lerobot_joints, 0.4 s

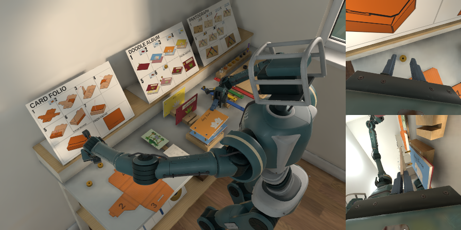R joints 82 54 -118 88 2 69 -33, 398 -143 100, -26 96 -13, 0 -13 -99, 5. L joints 100 55 -125 61 -54 47 -37, 607 445 77, 40 -22 -89, -48 -87 -1, 38. Torso joints 359. Base. Camera -209 847 1156, 48 -54 -69, -74 -67 1
{"right_j1.pos": 82.1, "right_j2.pos": 54.2, "right_j3.pos": -118.2, "right_j4.pos": 87.8, "right_j5.pos": 1.8, "right_j6.pos": 69.0, "right_j7.pos": -32.7, "right_grip.pos": 5, "left_j1.pos": 100.3, "left_j2.pos": 55.3, "left_j3.pos": -124.9, "left_j4.pos": 61.1, "left_j5.pos": -54.4, "left_j6.pos": 47.1, "left_j7.pos": -37.4, "left_grip.pos": 34, "t1.pos": 359.5, "forward.pos": 0.0, "left.pos": 0.0, "turn_left.pos": 0.0}

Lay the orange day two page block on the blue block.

{"right_j1.pos": 80.1, "right_j2.pos": 53.7, "right_j3.pos": -118.0, "right_j4.pos": 86.4, "right_j5.pos": 1.9, "right_j6.pos": 69.0, "right_j7.pos": -34.2, "right_grip.pos": 0, "left_j1.pos": 100.3, "left_j2.pos": 55.4, "left_j3.pos": -124.9, "left_j4.pos": 61.1, "left_j5.pos": -54.4, "left_j6.pos": 47.1, "left_j7.pos": -37.4, "left_grip.pos": 34, "t1.pos": 359.5, "forward.pos": 0.0, "left.pos": 0.1, "turn_left.pos": 0.0}
